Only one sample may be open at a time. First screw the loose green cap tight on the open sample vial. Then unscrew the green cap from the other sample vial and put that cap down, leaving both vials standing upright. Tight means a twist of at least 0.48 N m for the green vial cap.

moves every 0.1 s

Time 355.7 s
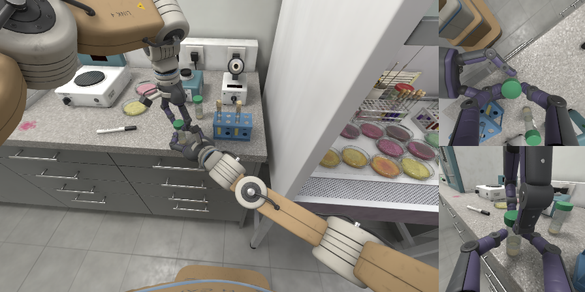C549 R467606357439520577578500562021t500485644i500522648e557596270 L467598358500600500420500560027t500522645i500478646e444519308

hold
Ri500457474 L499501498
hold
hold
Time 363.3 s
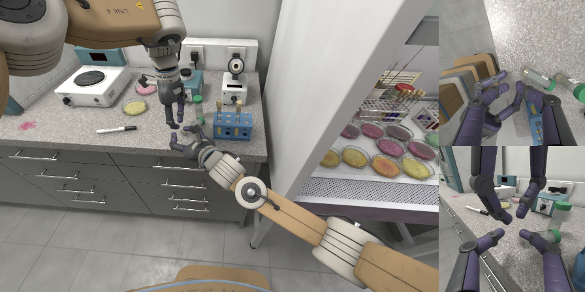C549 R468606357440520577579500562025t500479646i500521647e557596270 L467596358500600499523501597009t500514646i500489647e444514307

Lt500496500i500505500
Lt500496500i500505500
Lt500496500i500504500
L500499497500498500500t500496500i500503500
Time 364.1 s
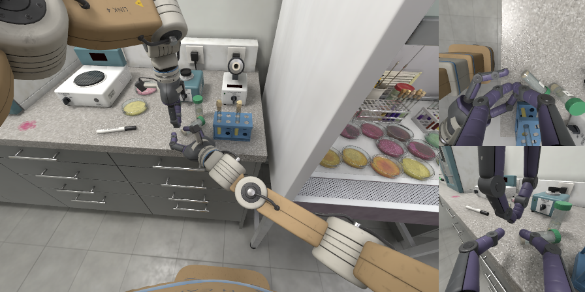C549 R468606357440520577579500562025t500479646i500521647e557596270 L467596358500600500491500600000t500508646i500495647e444516307

L500499497500450500500e507509501
L500499497500450500500e504503500
L500498497500450500500e502501500
L500498497500450500500e502501500
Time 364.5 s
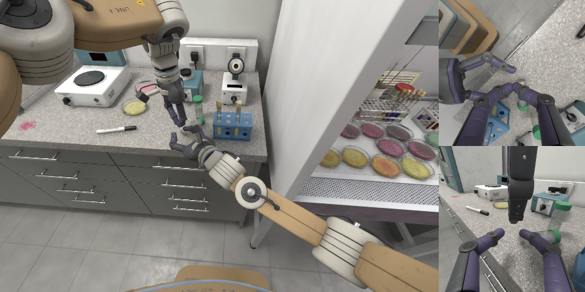C549 R468606357440520577579500562025t500479646i500521647e557596270 L467596358500600500427500568000t500508646i500495647e444517308

L500498498500450500500t500497498
L500498498501449500500e502502500
L500499497501450500500e498499500
L499498496500449499500t500497499i500505498e499499500
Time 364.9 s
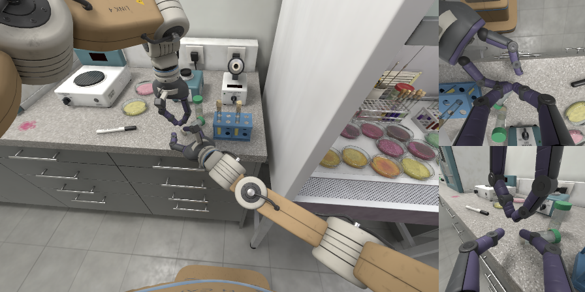C549 R467606357440520577579500562025t500479646i500521647e557596270 L467596358500600500400500501000t500508646i500495647e444517307

L500498497500450499500e503502500
L500498498500449500500
L500499497501450500500e503502500
L500499497501449500500e499499500
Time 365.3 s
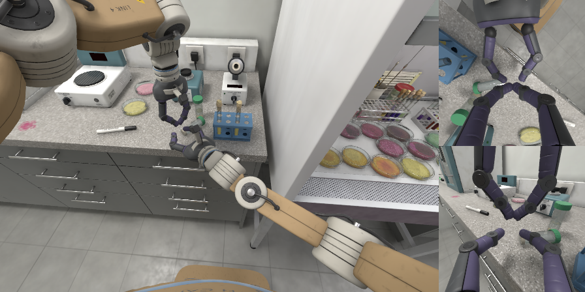C549 R468606357440520577579500562025t500479646i500521647e557596270 L467595358500600500425500434000t500508646i500495647e444517308

L499498497501449500500e500499500
L500498497500450499500t500497499e503502500
L500498497500450499500
L500498498501451500500i500504498e505505500
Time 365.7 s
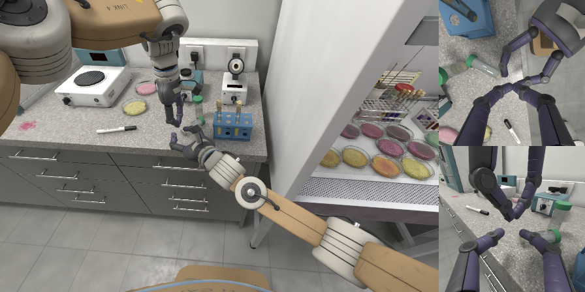C549 R468606357440520577579500562025t500479646i500521647e557596270 L467595358500600501489501401000t500508646i500495647e444517308

L500498498501458500500
L500498497500468500500t500498499
L500497497500481500500
L500494497
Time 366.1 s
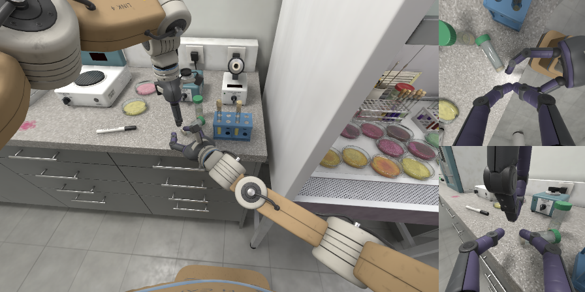C549 R468605357440520577579500562025t500479646i500521647e557596270 L467594358499600501536501407000t500508646i500495647e446519308

L500491497t500498498
L500489496
L500490496e502494498
L500493497e501495498
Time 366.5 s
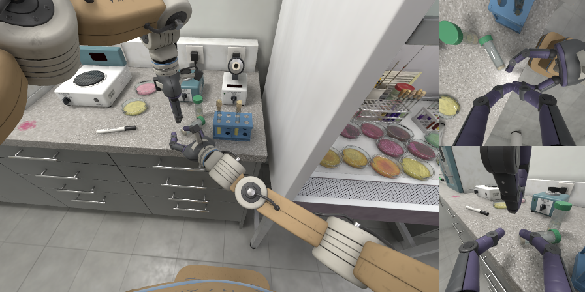C549 R468606357440520577579500562025t500479646i500521647e557596270 L467591358499600501537501407000t500509645i500495646e446516307

L499496497
hold
hold
hold
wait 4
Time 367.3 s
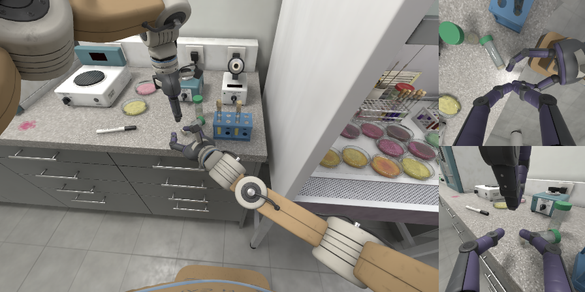C549 R468605357440520577579500562025t500479646i500521647e557596270 L467590358499600501537501407000t500509645i500495646e446515306

R505497494t500489500i500511500 L500499497500507499500t500500499i500501499
R509496487 L500500498501516499500t500510501i500489501
R516495480 L500500499502529499500t500520501i500476501
R520494474 L500500500503540499500t500522501i500474501
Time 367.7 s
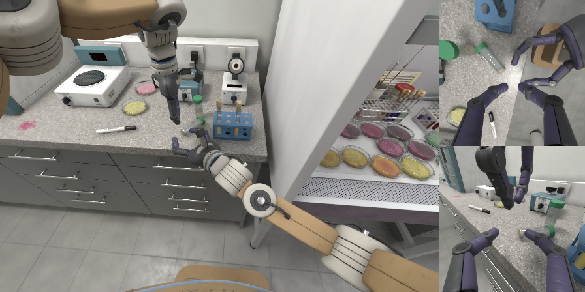C549 R472604351440521577579500562046t500468646i500531647e561598267 L467590359501600502507502400025t500523646i500481647e443514307

R522493471e527509486 L501500501503548500500t500514500i500482500
R522493471 L502501502504553500500
R518495478 L502501502505554500500t500501500e491498501
R511497484 L501501502505554500500i500500499
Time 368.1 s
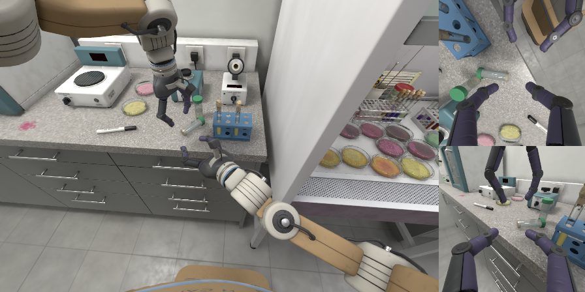C549 R480602341440521577579500562047t500468646i500532647e571602261 L468591360504600506436508423047t500532646i500468647e438511307

R505497491 L501501503506556501500t500499500e492502502
R502498496 L501501503507556502500
L501501502507555503500t500499500e493503502
L501500502507553503500
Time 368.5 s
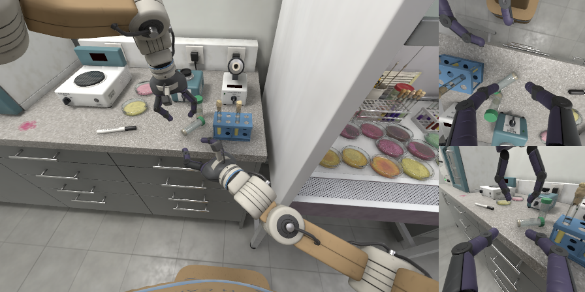C549 R481602340440520577579500562047t500468646i500532647e573603259 L469593362508599511401509494046t500532646i500469646e434510307

L501501502508554504500e493502501
L501500503509554504500
L502500502509554505500e495504502
L502500503509554506500
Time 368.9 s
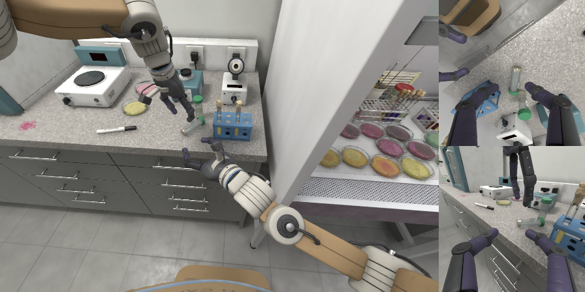C549 R481602340440520577579500562047t500468646i500532647e573603259 L469593364513598515426499567045t500531646i500469646e431510307

L501502503510554506500e495504502
L501501502511554506500e494503502
L502500502511553507500e493504501
L502500503512554508500
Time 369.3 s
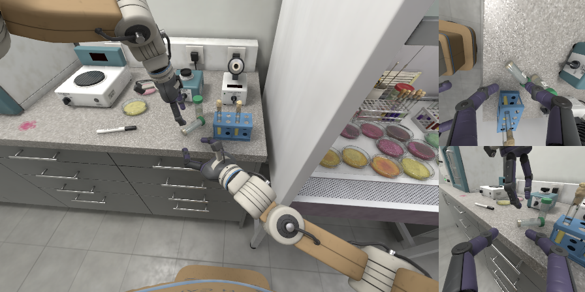C549 R481602340440520577579500562047t500468646i500532647e573603259 L470594366516597519495482598045t500531646i500469646e428511307

L502501503512553509500e496504501
L502501502513554509500e493506502
L501501502514554509500e494506503
L501501503514554510500e494504501
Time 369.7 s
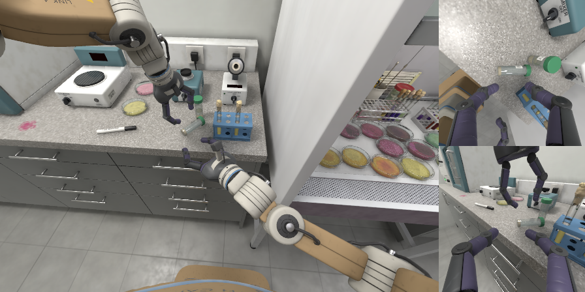C549 R481602340440520577579500562047t500468646i500532647e573603259 L471595368520595523568470567045t500531646i500469646e425512308

L502501503514552510500e495504501
L502500503515551511500e495504501
L502500502516552512500e495504501
L501501502516552512500e495504501
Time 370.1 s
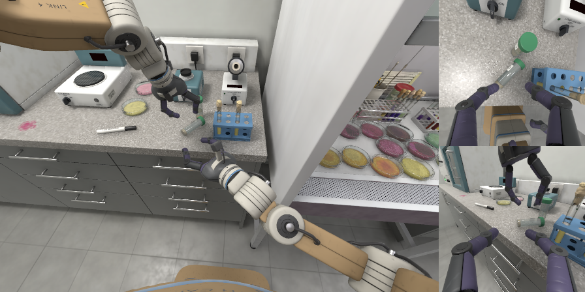C549 R481602340440520577579500562047t500468646i500532647e573603259 L471596370523593527597477495045t500531646i500469646e423513308

L501502502516551512500e495504501
L502502502516548512500e496504501
L503505503512537510500
L504508505508524507500
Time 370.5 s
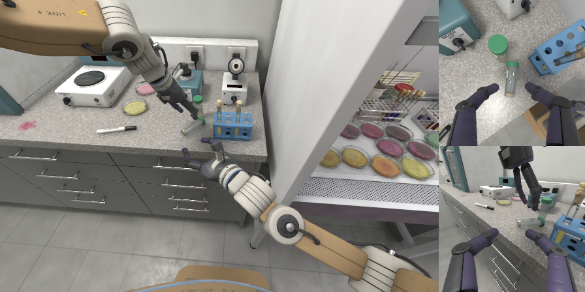C549 R481602340440520577579500562047t500468646i500532647e573603259 L472598372527592529578497437045t500531646i500469646e421514308

L505511505504512503500
L505512504502504501500
L502507501
L501502499
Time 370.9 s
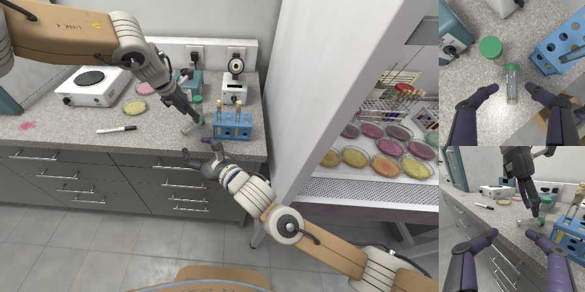C549 R481602340440520577579500562047t500468646i500532647e573603259 L474602373527592530574501432045t500531646i500469646e424517309

hold
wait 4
L501497500
hold
hold
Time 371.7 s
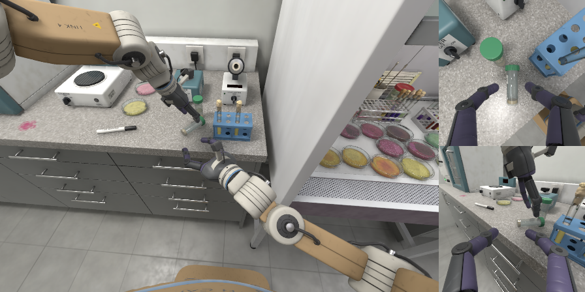C549 R481602340440520577579500562047t500468646i500532647e573603259 L474602374527591530574500432045t500531646i500469646e424517309

hold
L501503500t500497500i500503500
L503508502t500495499i500507499
L505515504500501499500t500498500i500503500
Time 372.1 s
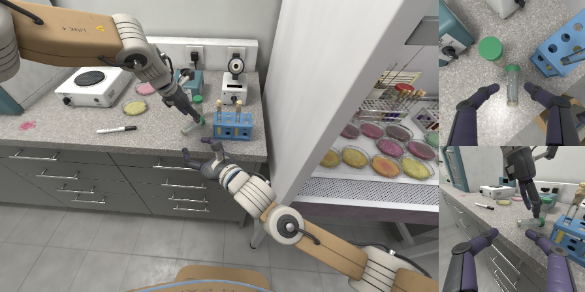C549 R481602340440520577579500562047t500468646i500532647e573603259 L474604374527591530574500432040t500529646i500472646e425518310

L506519506t500501500i500499500
L506518505
L505515504
L505511502
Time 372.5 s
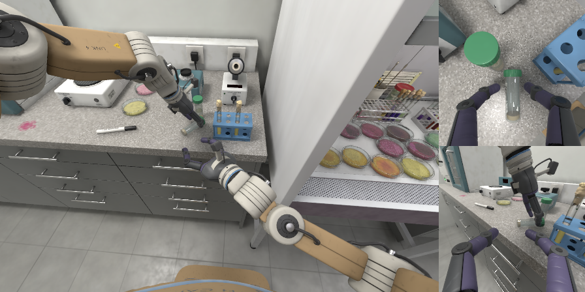C549 R481602340440520577579500562047t500468646i500532647e573603259 L477612377528591529573500432041t500529646i500471646e429525311

L503508501
L501504501
L501501499
hold
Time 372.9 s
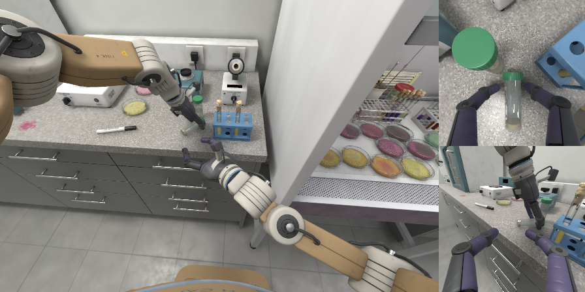C549 R481602340440520577579500562047t500468646i500532647e573603259 L478615378528591530573500432042t500530646i500471646e431528312

Lt500495500i500504500
hold
Lt500495500i500504500
Lt500495500i500504500
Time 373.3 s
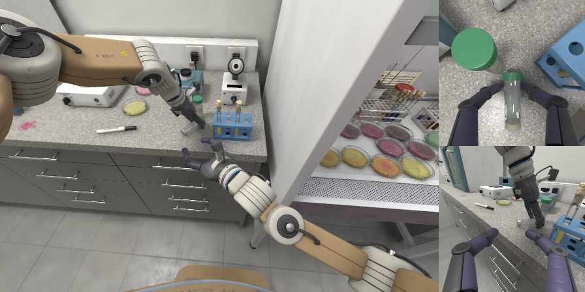C549 R481602340440520577579500562047t500468646i500532647e573603259 L478615378528591530573500432033t500525646i500475646e431528312

Lt500495500i500504500
Lt500495500i500504500
Lt500495500i500504500
Lt500499499i500503499
